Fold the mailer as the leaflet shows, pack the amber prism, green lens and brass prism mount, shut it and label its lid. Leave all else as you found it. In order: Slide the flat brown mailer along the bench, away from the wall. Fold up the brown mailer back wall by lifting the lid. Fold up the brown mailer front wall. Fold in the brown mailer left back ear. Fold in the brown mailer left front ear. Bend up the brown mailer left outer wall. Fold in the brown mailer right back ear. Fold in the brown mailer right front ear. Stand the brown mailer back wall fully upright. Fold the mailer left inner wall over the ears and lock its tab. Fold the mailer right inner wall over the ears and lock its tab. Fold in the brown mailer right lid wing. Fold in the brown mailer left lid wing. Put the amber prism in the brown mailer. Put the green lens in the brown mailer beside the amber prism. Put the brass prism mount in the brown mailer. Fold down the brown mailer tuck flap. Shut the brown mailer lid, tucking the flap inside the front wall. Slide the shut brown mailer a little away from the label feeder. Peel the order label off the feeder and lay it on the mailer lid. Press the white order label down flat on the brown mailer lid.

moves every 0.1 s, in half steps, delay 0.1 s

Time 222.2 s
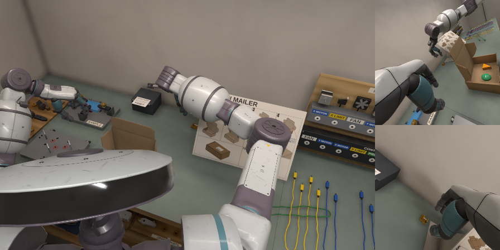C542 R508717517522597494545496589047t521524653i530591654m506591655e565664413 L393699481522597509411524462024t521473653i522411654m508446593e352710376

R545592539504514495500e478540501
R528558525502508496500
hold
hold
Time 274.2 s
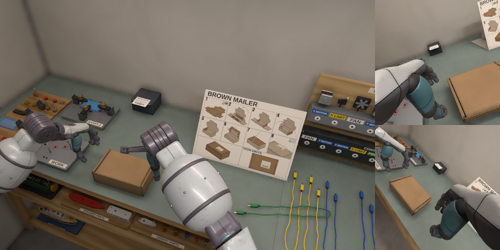C542 R479698413500599489498511599048t521524653i530592655m506593655e541670300 L406728455522597495476500403076t521490653i529394655m505394654e311733369

L515572494
L521558493
L525542491
L518522495
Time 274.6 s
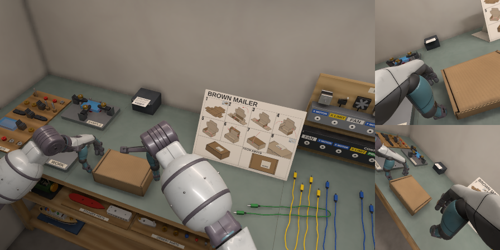C542 R479698413500599489498511599048t521524653i530592655m506593655e541670300 L410741454522597495476500403076t521490653i529394655m505394654e312737364

hold
hold
hold
hold
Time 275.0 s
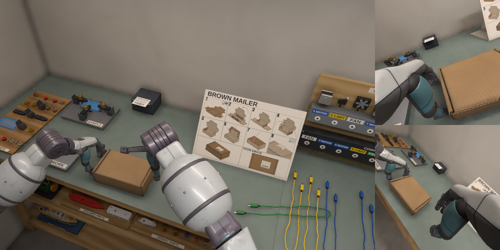C542 R479698413500599489498511599048t521524653i530592655m506593655e541670300 L411742454522597495476500403076t521490653i529394655m505394654e313737364

hold
R502500499 L502498499
R503500498 L503498498
hold
hold
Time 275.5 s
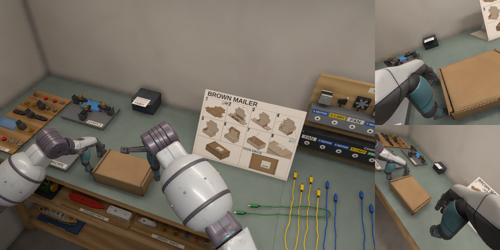C542 R479698413500599489498511599048t521524653i530592655m506593655e541670300 L412741453522597495476500403076t521490653i529394655m505394654e313738364

hold
L508500498
L516500496
L526502492
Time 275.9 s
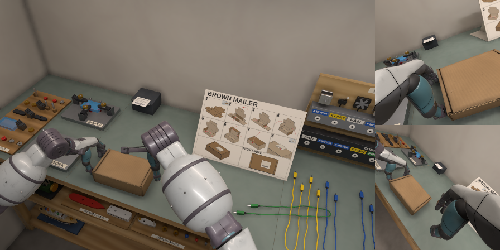C542 R479698413500599489498511599048t521524653i530592655m506593655e541670300 L413741453522597495476500403076t521490653i529394655m505394654e314738364

L531502489
L539502487
L542500485i501499500
L545500486
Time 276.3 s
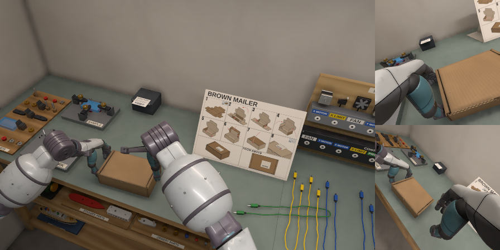C542 R479698413500599489498511599048t521524653i530592655m506593655e541670300 L421742450522597495476500403076t521490653i529394655m505394654e320738364

L540500486
L526500492
L508500498t501500500
hold
